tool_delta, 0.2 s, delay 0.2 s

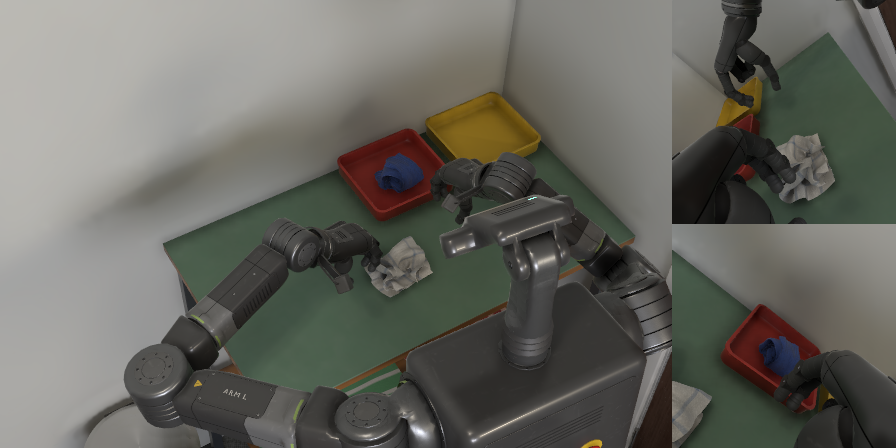R 201 1477 1308, -6 99 10, -50 -12 86, 46, tips 15 16 124, 24 77 125, 6 78 125, -10 41 66, -21 39 60. L 29 1480 1156, 12 99 13, -74 17 -65, 30, tips 15 -25 124, 24 -71 125, 6 -70 125, -10 -40 66, -21 -39 60. Base. Camera 1588, -1 76 65, 100 1 0

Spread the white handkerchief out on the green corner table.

R467535496492500500501t500500500i500500500r500500500l500500500 L519419542489504528499t500501500i500502501m500499500r500499500l500500501 B500500500
